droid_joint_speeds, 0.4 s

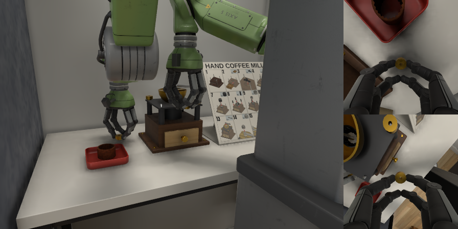R joints -43 -31 56 89 119 149 -52, 311 15 158, 1 1 -100, -83 -56 -1, 18, tips 18 -17 146, 18 17 146, -18 7 143, -18 -7 143. L joints -6 7 14 75 141 118 14, 500 152 32, 0 0 -100, 67 74 0, 18, tips 19 17 146, 18 -17 146, -18 -6 143, -18 7 143. Torso joints 834. Base. Camera -238 289 287, 89 -39 -25, -40 -92 0

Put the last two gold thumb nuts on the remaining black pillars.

[0.44, 0.22, 0.89, -0.94, -0.55, 0.59, 0.60, 0.97, 0.000, 0.000, 0.000, 0.000, 0.000, 0.000, 0.000, 0.001, 0.002, 0.000, -0.003, 0.003, -0.15, -0.44, 0.63, 0.30, -0.50, 0.80, -1.85, 0.97, 0.000, 0.013, 0.004, 0.000, -0.021, 0.008, 0.000, -0.018, 0.006, 0.000, 0.019, 0.007, -0.001, 0.000, 0.000, 0.000]
